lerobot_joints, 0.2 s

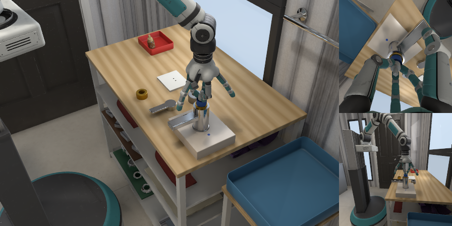R joints 44 60 76 3 44 -116, 521 -435 183, 2 3 -100, 35 94 3, 17, tips 0 -15 144, 89 -29 145, 10 14 145, -10 14 145, -96 -31 142. Torso joints 851. Base. Camera -138 -1143 937, 45 61 -65, 78 -62 -4
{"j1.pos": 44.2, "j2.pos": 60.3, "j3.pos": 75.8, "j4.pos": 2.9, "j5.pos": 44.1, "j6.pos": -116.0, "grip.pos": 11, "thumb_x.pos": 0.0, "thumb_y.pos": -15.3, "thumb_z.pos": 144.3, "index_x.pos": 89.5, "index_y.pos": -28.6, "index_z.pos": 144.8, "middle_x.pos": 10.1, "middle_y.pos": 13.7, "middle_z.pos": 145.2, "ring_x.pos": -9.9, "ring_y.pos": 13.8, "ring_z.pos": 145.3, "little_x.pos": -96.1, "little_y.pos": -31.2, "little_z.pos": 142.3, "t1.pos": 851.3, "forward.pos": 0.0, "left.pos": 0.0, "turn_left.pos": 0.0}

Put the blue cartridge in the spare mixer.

{"j1.pos": 44.2, "j2.pos": 61.7, "j3.pos": 75.5, "j4.pos": 2.8, "j5.pos": 43.4, "j6.pos": -116.0, "grip.pos": 1, "thumb_x.pos": 0.0, "thumb_y.pos": 13.7, "thumb_z.pos": 121.5, "index_x.pos": 89.8, "index_y.pos": -28.8, "index_z.pos": 144.6, "middle_x.pos": -9.8, "middle_y.pos": -11.1, "middle_z.pos": 121.7, "ring_x.pos": 9.8, "ring_y.pos": -10.3, "ring_z.pos": 122.6, "little_x.pos": -96.0, "little_y.pos": -31.1, "little_z.pos": 142.4, "t1.pos": 850.6, "forward.pos": 0.0, "left.pos": 0.0, "turn_left.pos": 0.0}
